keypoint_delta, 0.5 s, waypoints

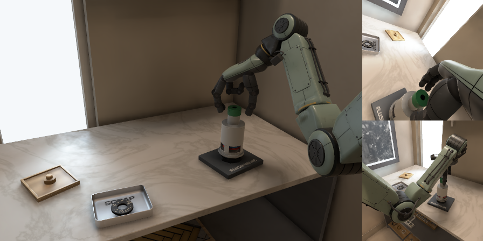R 161 363 897, 0 100 -1, -92 0 40, 62, tips 19 16 149, 31 97 150, 8 97 150, -13 48 79. Base. Camera 550, 0 41 91, 100 -1 0

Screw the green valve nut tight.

R499500500498500502507501500t500503500i500497500m500496500r500500500 B500500500
